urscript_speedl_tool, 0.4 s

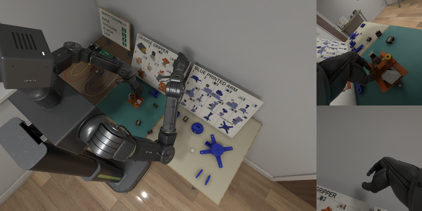R 72 658 582, -6 54 84, 48 -73 50, 11, tips 13 23 104, 13 56 105, 6 36 62, -9 33 56, -18 34 49. L -170 972 549, -1 100 0, -74 -1 67, 4, tips 14 -28 104, 13 -51 105, 6 -37 55, -8 -34 49, -18 -34 44. Base. Camera 1049, -3 90 43, 100 4 0

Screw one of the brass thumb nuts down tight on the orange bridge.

speedl(in_tool([0.000, 0.000, 0.000, 0.00, 0.00, 0.00]), a=5) # right
rq_move(221) # right
set_thumb([0.000, 0.000, 0.000]) # right
set_index([0.000, 0.000, 0.000]) # right
set_middle([0.000, 0.000, 0.000]) # right
set_ring([0.000, 0.000, 0.000]) # right
set_little([0.000, 0.000, 0.000]) # right
speedl(in_tool([-0.004, -0.003, 0.002, 0.00, 0.00, 1.19]), a=5) # left
rq_move(255) # left
set_thumb([-0.001, -0.009, -0.006]) # left
set_index([0.003, 0.010, -0.008]) # left
set_middle([0.000, 0.000, 0.000]) # left
set_ring([-0.002, -0.004, -0.005]) # left
set_little([0.000, -0.002, -0.002]) # left
set_base([0.000, 0.000, 0.000])
